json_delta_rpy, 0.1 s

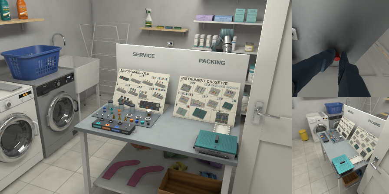R 760 99 22, 44 20 -88, 7 96 26, 14. Base. Camera 2608 -163 786, -91 -20 -37, -22 97 2

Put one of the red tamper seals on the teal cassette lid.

{"arm": {"position": {"x": -2.4, "y": 0.0, "z": -0.2}, "grip": 0.14}}
